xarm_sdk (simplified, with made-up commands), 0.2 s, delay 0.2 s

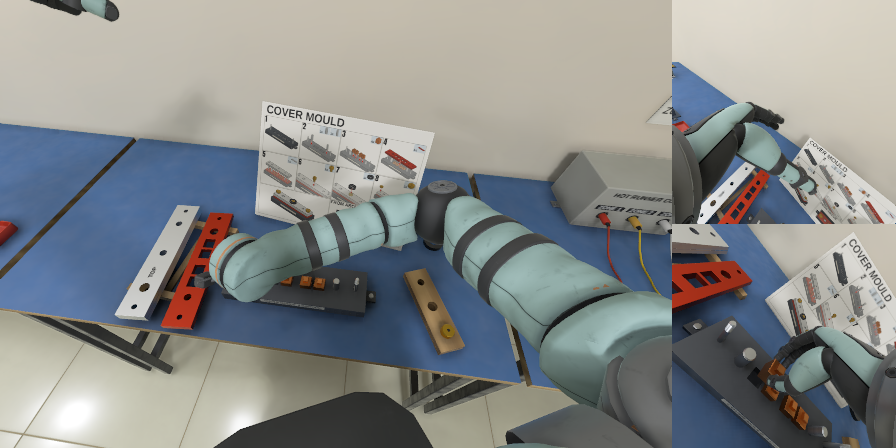R 442 8 75, 2 -2 -100, 94 -34 2, 18, tips 12 23 104, 20 54 105, 5 53 105. L 461 100 510, 41 -75 -52, -86 -51 7, 81, tips 13 10 103, 18 -89 104, 3 -89 105. Base. Head -16 45. Camera 128 -21 579, 60 -20 -78, -27 -96 3
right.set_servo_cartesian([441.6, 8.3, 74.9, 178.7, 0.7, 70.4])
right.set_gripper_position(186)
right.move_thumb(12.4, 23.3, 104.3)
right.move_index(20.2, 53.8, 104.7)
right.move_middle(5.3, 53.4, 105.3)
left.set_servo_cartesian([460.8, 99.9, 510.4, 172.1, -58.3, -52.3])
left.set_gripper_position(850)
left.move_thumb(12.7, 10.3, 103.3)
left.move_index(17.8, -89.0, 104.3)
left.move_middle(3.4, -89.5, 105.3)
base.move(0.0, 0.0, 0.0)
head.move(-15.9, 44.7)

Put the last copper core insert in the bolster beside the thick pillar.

right.set_servo_cartesian([441.6, 13.9, 59.9, 178.7, 0.5, 68.4])
right.set_gripper_position(32)
right.move_thumb(13.9, 42.3, 98.3)
right.move_index(18.8, 46.0, 102.3)
right.move_middle(4.8, 43.6, 101.4)
left.set_servo_cartesian([460.7, 99.6, 510.4, 172.3, -58.4, -52.5])
base.move(0.0, 0.1, 0.0)
